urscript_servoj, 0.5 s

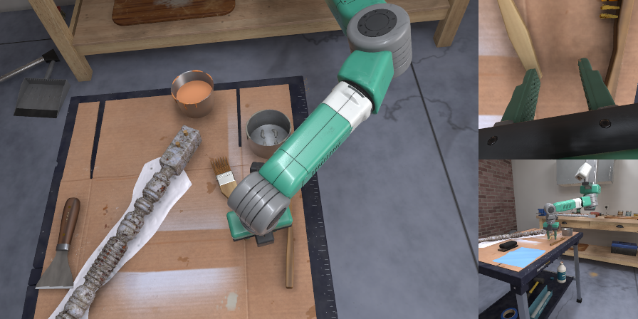R joints -19 96 104 68 -111 -86 -58, 558 -156 840, -20 -4 -98, -19 98 0, 44. Torso joints 8. Camera 896 -127 1664, -52 -7 -85, 4 99 -10
servoj([-0.3280, 1.6833, 1.8087, 1.1932, -1.9419, -1.5032, -1.0061])
rq_move(153)
set_torso([0.008])

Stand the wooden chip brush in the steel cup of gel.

servoj([-0.3383, 1.7153, 1.8002, 1.3695, -1.9612, -1.4476, -1.2384])
